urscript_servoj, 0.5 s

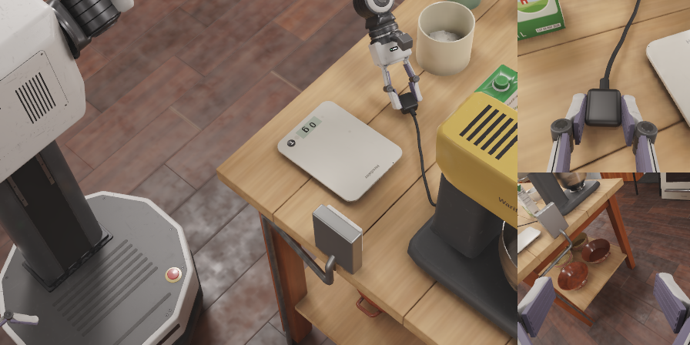R joints 157 53 125 75 -21 45, 540 -274 1100, 62 70 -36, 63 -72 -30, 96. L joints 133 66 75 19 -32 -100, 584 626 923, 68 -31 -67, -40 -92 2, 35. Torso joints 664. Camera 1267 -297 2390, -45 33 -83, 71 70 -11
servoj([2.7408, 0.9257, 2.1803, 1.3098, -0.3678, 0.7829]) # right
rq_move(0) # right
servoj([2.3187, 1.1561, 1.3135, 0.3255, -0.5513, -1.7374]) # left
rq_move(162) # left
set_torso([0.664])

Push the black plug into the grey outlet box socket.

servoj([2.7390, 0.9248, 2.1786, 1.3094, -0.3696, 0.7837]) # right
servoj([2.4030, 1.1207, 1.3470, 0.0957, -0.5635, -1.3040]) # left
rq_move(255) # left
